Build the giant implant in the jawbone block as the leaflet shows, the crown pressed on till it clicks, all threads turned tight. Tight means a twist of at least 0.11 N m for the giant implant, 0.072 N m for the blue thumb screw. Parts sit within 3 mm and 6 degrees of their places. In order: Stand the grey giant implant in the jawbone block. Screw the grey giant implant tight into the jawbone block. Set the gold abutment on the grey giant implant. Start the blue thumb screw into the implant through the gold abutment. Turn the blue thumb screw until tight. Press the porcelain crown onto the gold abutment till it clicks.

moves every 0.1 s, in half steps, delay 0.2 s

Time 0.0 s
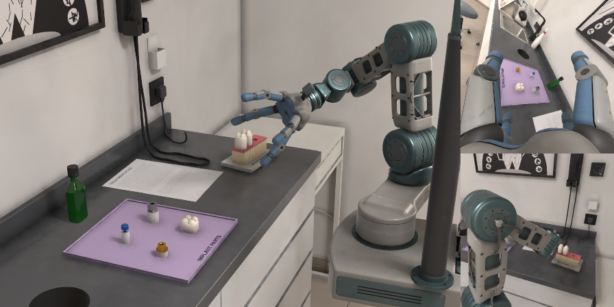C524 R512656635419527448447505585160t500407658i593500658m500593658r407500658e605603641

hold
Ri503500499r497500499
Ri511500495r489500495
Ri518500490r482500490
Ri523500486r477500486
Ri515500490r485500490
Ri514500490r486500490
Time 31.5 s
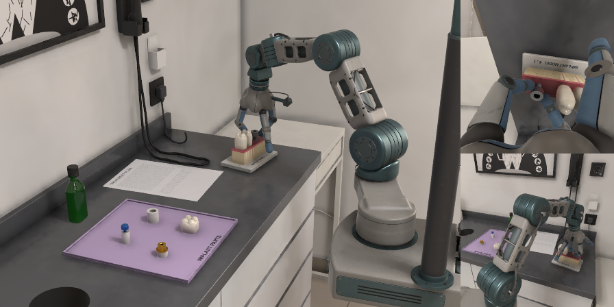C524 R514695729494599516406500467023t500480657i617500643m500522657r380500641e564614666

R497494503481500494500
R497494503481500494500i503500498
R497496503484500494500i502500498m500501500r499500499
R499496501490500496500i502500498r499500499
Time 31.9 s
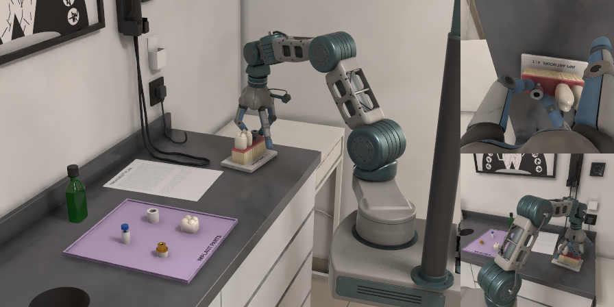C524 R513694730497600506406500467025t500478657i620500642m500522657r378500640e560618671

Rt500499500i503500498r499500499
Rr499500499
Rr499500499
Rr499500499
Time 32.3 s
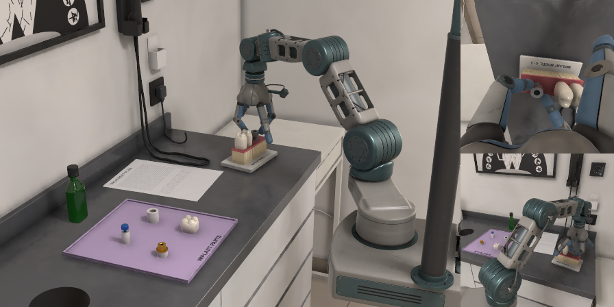C524 R513693730500600500406500467026t500477657i623500639m500523657r377500639e558619674

Rt500504500m500496500
R500500500500502500500
Rm500496500
R500500500499504499500t500499500m500496500
R500500500500514500500t500501499m500498499
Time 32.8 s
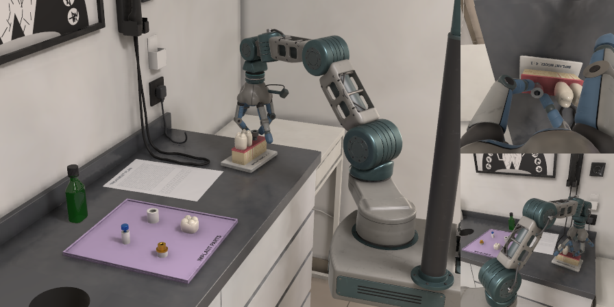C524 R513693730500600500405500468021t500480657i624500638m500520657r376500639e558619674

R500500500500554500500t500504498i497500502m500494497r502500502
R501500499500596500500i495500505m500495497r505500505e497498497
R500500500500618500500i493500506r507500506
R500500500500622500500i493500505r506500505
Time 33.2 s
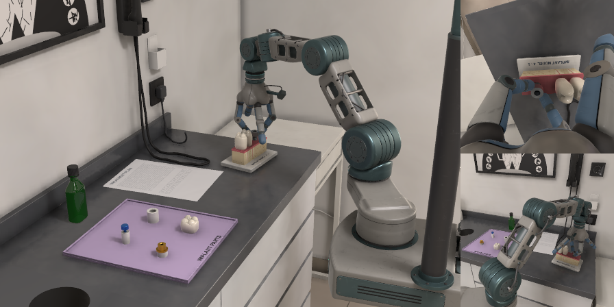C524 R513693730500600500400500504020t500480657i621500640m500519657r378500640e558619673

R500500500500622500500i494500505
R500500500500622500500i495500504r504500503
R500500500500622500500i494500504r504500503e496496499
R500500500500614500500i498500501r504500503
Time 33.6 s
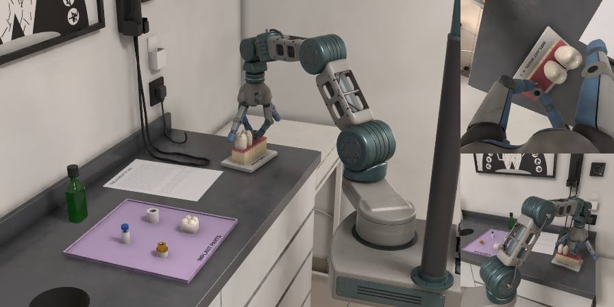C524 R513693730500600500440500580020t500480657i614500646m500519657r384500645e556618672

R500498500500572500500r504500503
R500498500500528500500i498500501
Ri496500503
hold
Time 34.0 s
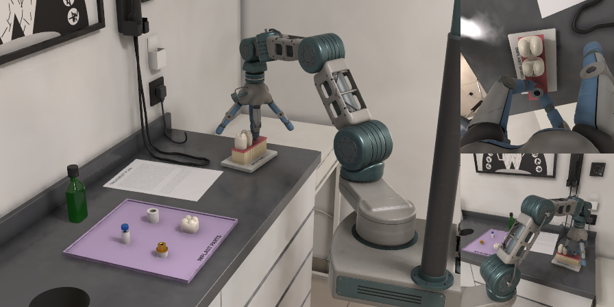C524 R514693730500600500491500600020t500480657i611500648m500519657r388500648e555617672

hold
R500500500500496500500t500502500i499500500m500497499
R500500500500484500500t500499500i502500499m500499500
R500498500500444500500m500501500
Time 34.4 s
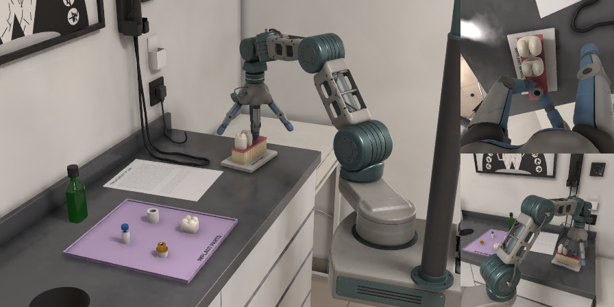C524 R514693730500600500490500599020t500480657i608500651m500519657r389500649e555617672

R500500500500404500500m500501500
R500500500500382500500i501500499
R499500499500378500500i502500498
R499500499500378500500i503500498
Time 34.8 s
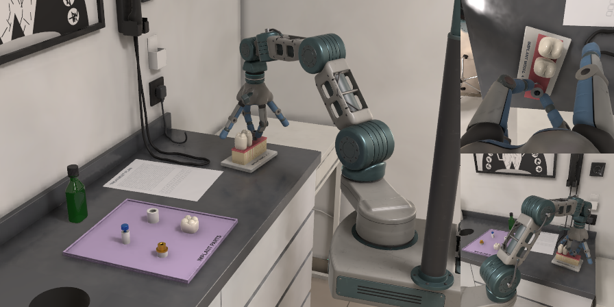C524 R514693730500600500436500577023t500479657i610500649m500521658r389500649e556618672

R501500499500378500500i501500499e510510507
R500500500500378500500i498500501
R500500500500386500500
R499500499500426500500
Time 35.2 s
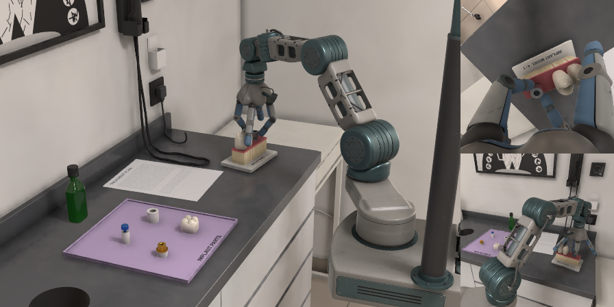C524 R514693730500600500400500499023t500479657i612500648m500521657r389500649e558619673

hold
hold
Rt500501500
hold
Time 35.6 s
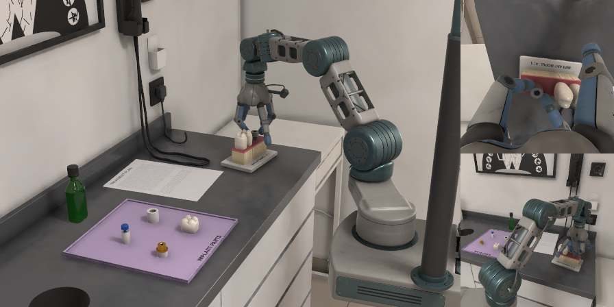C524 R513693730500600500406500467023t500479657i609500649m500521657r389500649e558620674

Rt500499501i515500489m500495500r487500489
hold
R500500500500504500500m500498500
R500500500500506500500t500503499i503500497m500496498r497500497
R501500501500532500500t500505498i498500502m500495497r504500504
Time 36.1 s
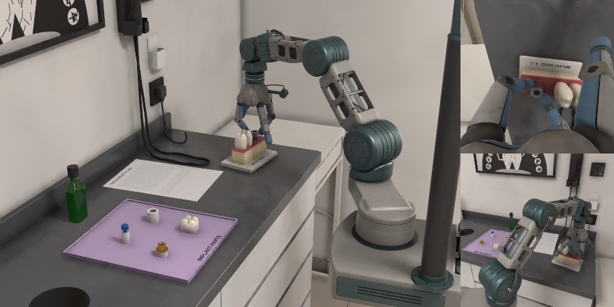C524 R513693729500600500405500468022t500478658i622500640m500518658r378500639e558620673

R501500501500576500500t500506498i494500505m500493497
R500500500500610500500i493500506r507500505
R500500500500620500500t500504499i493500505m500493497r506500505e496496499
R500500500500622500500i494500505r505500504
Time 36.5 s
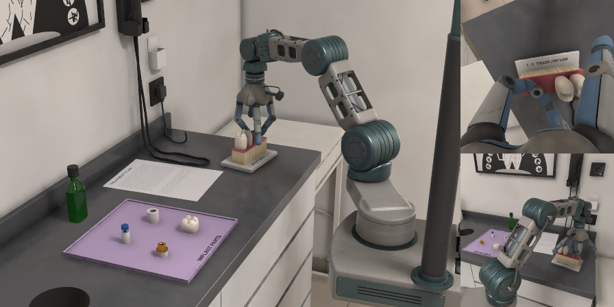C524 R513693730500600500401500515019t500480657i618500643m500518658r382500643e557619673

R501500501500622500500i495500504r507500505
R500500500500622500500i495500503m500494497r503500502
R501500499500622500500i499500500
R501500499500596500500r502500501
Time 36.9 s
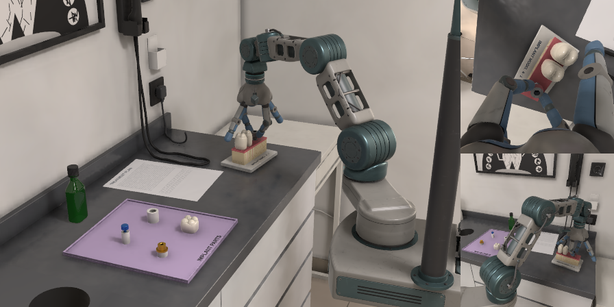C524 R513693730500600500449500586019t500480658i612500648m500518658r389500648e556618672

R500500500500548500500i497500502r503500502
R500500500500514500500
Ri495500503m500493497r503500502
hold
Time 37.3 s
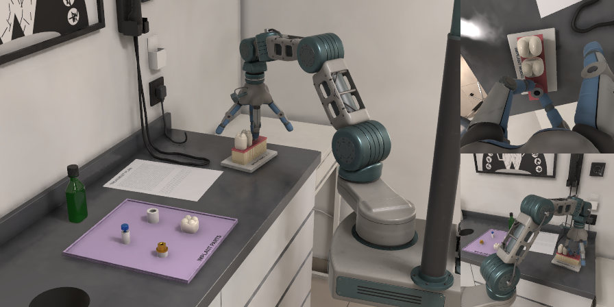C524 R513694730500600500491500600019t500480658i609500649m500519658r391500650e555617671

R500500500500498500500t500502499i499500500m500495498
R500500500500494500500t500501499i501500499m500498499r499500500
R500500500500484500500t500499500i502500499m500501500r499500499
R501500499500446500500t500497500m500503500r499500499e510506507
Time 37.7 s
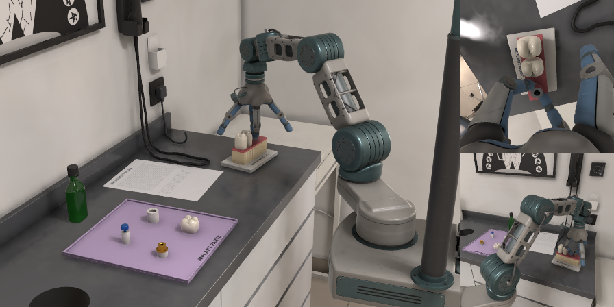C524 R513694730500600500489500599020t500480658i607500651m500519658r392500651e555617671

R500500500500404500500
R500500500500382500500
R499498499500378500500
R499500499500378500500i506500496m500501500r494500496
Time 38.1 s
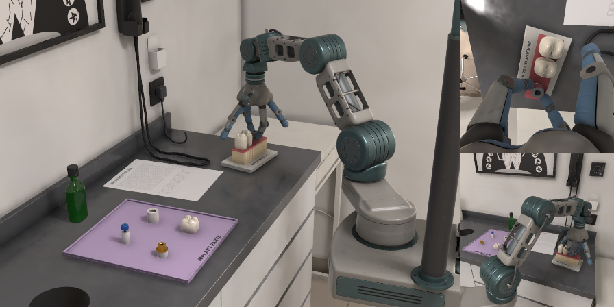C524 R514694730500600500436500577025t500477658i609500650m500522658r391500650e556618672

R501500499500378500500t500501500r491500493
R500500500500378500500i509500494r491500494
R500498500500386500500i509500493r492500494
R500500500500428500500i508500494r494500495
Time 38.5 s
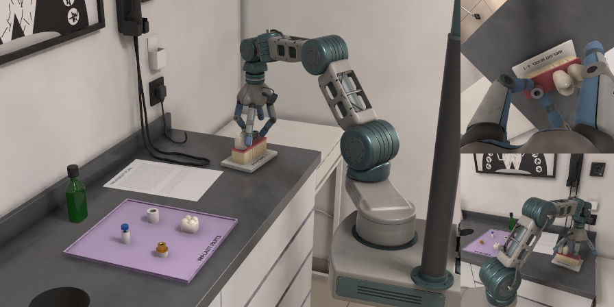C524 R513693730500600500400500499026t500478658i615500646m500522658r384500645e558619673

R500500500500472500500i505500495r495500496
hold
Ri502500498r498500498
hold
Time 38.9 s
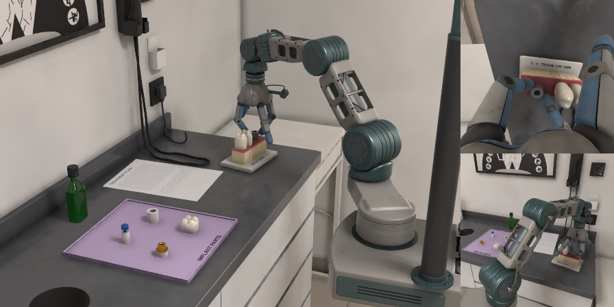C524 R513693730500600500406500466026t500478658i623500639m500522658r377500639e558619673

Rt500505500i501500499m500494500r499500499
R500500500500502500500i501500499r499500499
R500500500500504500500t500501500
R500500500500506500500t500503498m500496498
R500502500500532500500t500506497i497500502m500493496r502500502e500502503
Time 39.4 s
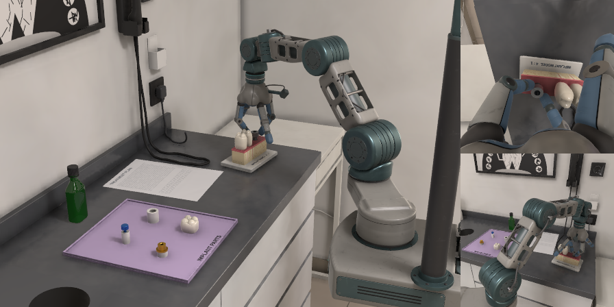C524 R513693730500600500405500468021t500480658i624500638m500520659r376500639e558619673

R500502500500576500500i495500505r505500505
R500500500500608500500i493500506m500493497r507500506
R500500500499620499500i493500505r506500505
R500500500499624499500i494500505e494498497
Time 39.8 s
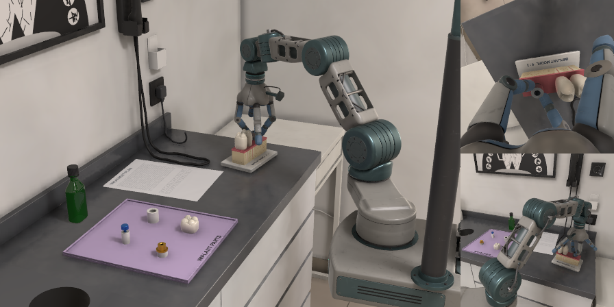C524 R514694730500600500401500515020t500481657i620500642m500519658r380500642e558619673

R500500500500624500500i494500504r504500503
R500500500500622500500i493500505r504500503
R500500500500622500500i497500502r504500503
R500500500500596500500i496500502r504500503
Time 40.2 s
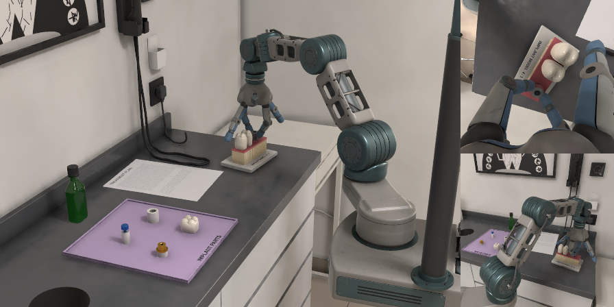C524 R514694730500600500450500586019t500481657i612500648m500519658r385500646e556618672

R500500500500548500500
Ri497500502
hold
hold
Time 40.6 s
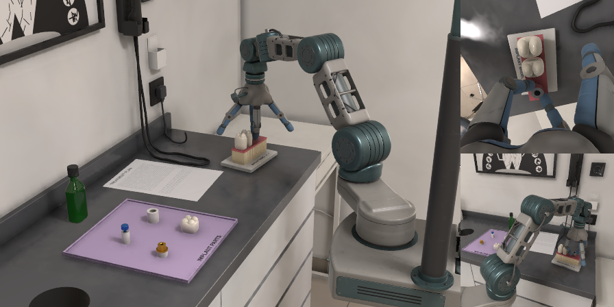C524 R514694730500600500491500600019t500481657i608500650m500519658r389500649e555617672

R500500500500496500500t500502499m500496498
R500500500500486500500t500499500i501500499m500499500
R500500500500446500500t500498500m500502500e509504505
R500500500500404500500t500497500m500503500
R500500500500382500500
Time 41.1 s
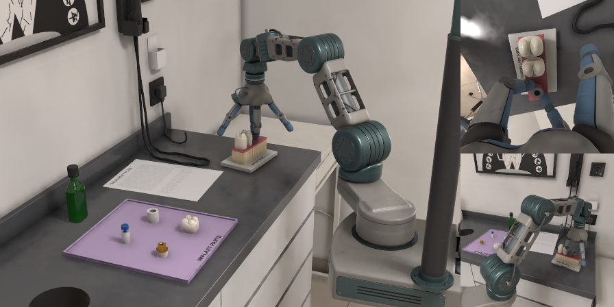C524 R514694730500600500482500598021t500479658i608500651m500520658r389500649e555618672

R499500499500378500500t500499500
R499500499500376500500i506500496r495500496
R501500499500378500500r492500494
R503500500500378500500i510500493r492500494e512510505
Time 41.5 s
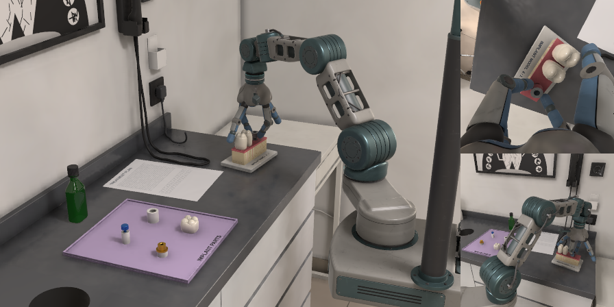C524 R513694730500600500415500552026t500477658i609500649m500522658r389500649e557619673

R499500499500386500500i509500493r493500494
R500500500500428500500i508500493r495500495
R500500500500472500500i505500495r496500496
Ri504500497r497500497
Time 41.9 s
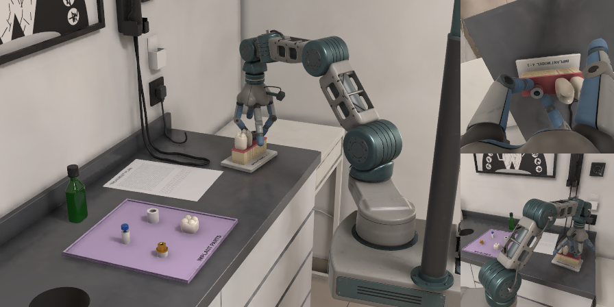C524 R514694730500600500404500472026t500477658i619500642m500522658r380500642e558620674

hold
hold
Rt500506500m500494500r499500499
R499498499500502500500
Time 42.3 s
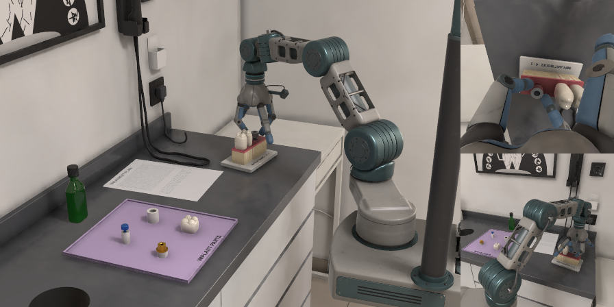C524 R514694730500600500406500467026t500477658i624500638m500522658r377500639e558620674

R500498500500506500500t500506500m500494500
R499500501500514500500t500503498m500495497
R499500501500554500500t500504497i496500503m500492495r503500503
R500502500500596500500i494500505r506500505
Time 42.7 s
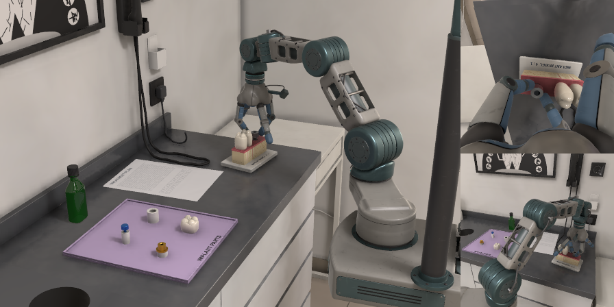C524 R514693730500600500405500470021t500480659i624500638m500520659r376500638e558620674

R500500500500618500500t500506497i493500506m500491496r507500506
R500498500500622500500t500506498i493500505m500492497r506500505
R500500500500622500500i493500505r507500505e497496497
R500500500500622500500i493500505
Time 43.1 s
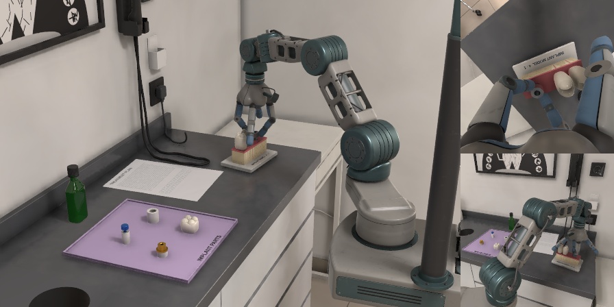C524 R514694730500600500407500537019t500481657i618500643m500519657r382500643e557619673

R500500500500622500500i494500504r504500503
R500500500500614500500i494500504r505500503
R500500500500572500500
R500500500500528500500
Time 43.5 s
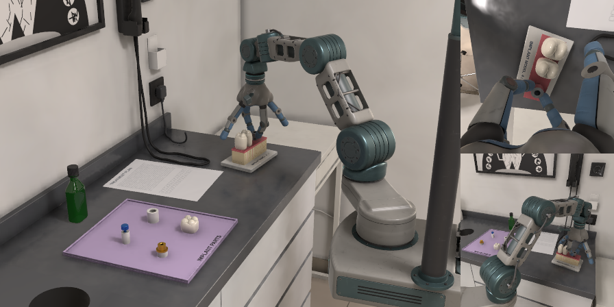C524 R514694730500600500469500595019t500481658i610500649m500519658r388500648e555617672

Rr503500502
hold
hold
R500498500500496500500t500503499m500496499r500500499
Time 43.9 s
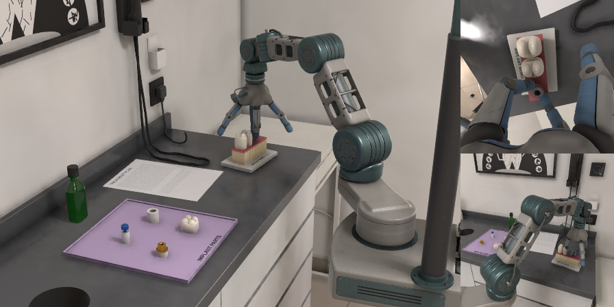C524 R514694730500600500491500600019t500481658i607500651m500519658r393500651e555617672

R500498500500484500500t500501500m500501500r499500499
R500500500500444500500t500498500m500502500
R500500500500404500500t500497500m500503500
R500500500500384500500e512508508
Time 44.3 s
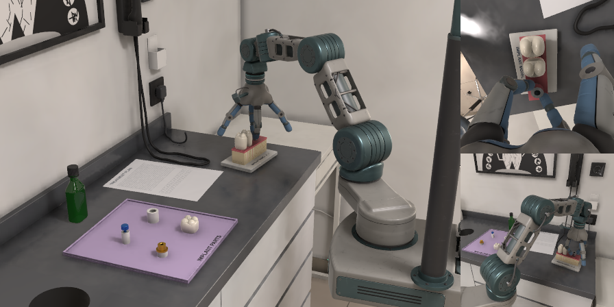C524 R514694730500600500473500596022t500480658i607500651m500521658r393500650e555617672

R500500500500378500500
R500500500500378500500i506500496m500501499r495500497
R500502497500378500500t500500499i506500496r492500495
R500500500500378500500i506500496
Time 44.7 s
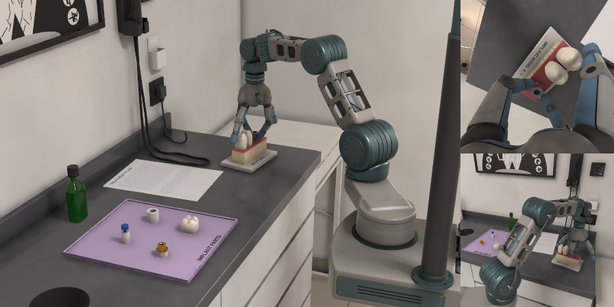C524 R513694730500600500409500542026t500477658i610500649m500522658r391500650e557619673

R501500499500386500500i507500495r493500495
R499500499500426500500i507500494r493500494
Ri507500494m500499500r493500494
R500500500500496500500
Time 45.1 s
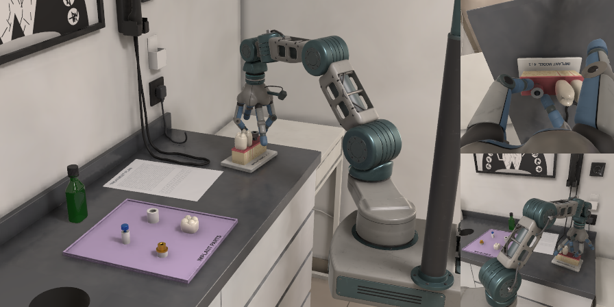C524 R513694730500600500405500469026t500478657i618500643m500523657r382500644e558620674

Ri503500497r497500497
hold
Rt500504500i502500499m500495500r498500498
hold
R500500500500504500500t500505500m500495500
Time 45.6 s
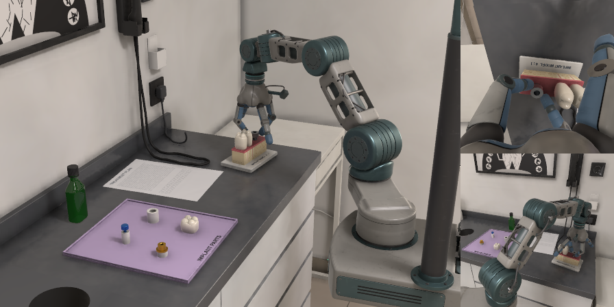C524 R513694730500600500406500467024t500478657i623500639m500521657r377500639e558620674

R500500500500506500500t500502499m500497498r500500501
R500500500501532499500t500503497i497500503m500494496r502500502
R500500500501576499500i494500505r506500505e497500497
R500500500500610500500t500505498i493500506m500492497r507500506
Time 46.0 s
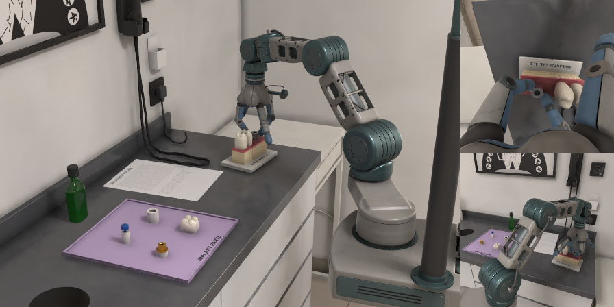C524 R514694730500600500403500477021t500480657i624500639m500520658r376500638e558619673

R501500501500620500500i494500505r507500505
R500500500500622500500i493500505r507500505
R500500500500622500500t500504499i494500504r507500505
R500500500500622500500i495500504
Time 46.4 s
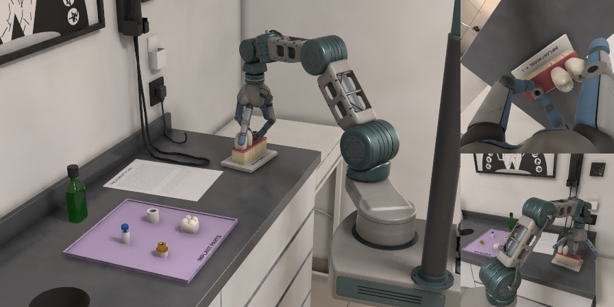C524 R513694730500600500417500556019t500481657i616500645m500519657r385500645e556619673

R500500500500622500500i494500504r504500503e497496497
R500500500501596501500r505500503
R503500500501548501500i499500500
R501500499500514500500i499500500
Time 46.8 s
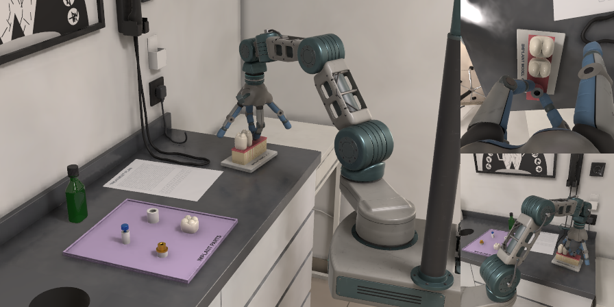C524 R514694730500600500485500599019t500481657i609500650m500519657r390500649e555617672

Ri499500501
hold
R500500500500498500500t500503499i499500501m500494498
R500500500500496500500t500501499i500500499m500498499
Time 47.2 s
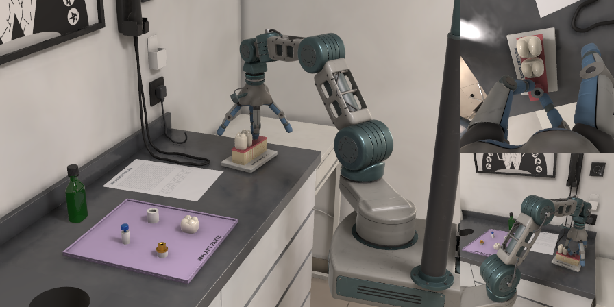C524 R514694730500600500491500600019t500481657i608500651m500519658r393500650e555617672

R500500500500484500500t500499500i501500499m500501500
R500500500500444500500t500497500m500503500
R500500500500404500500
R500500500500382500500
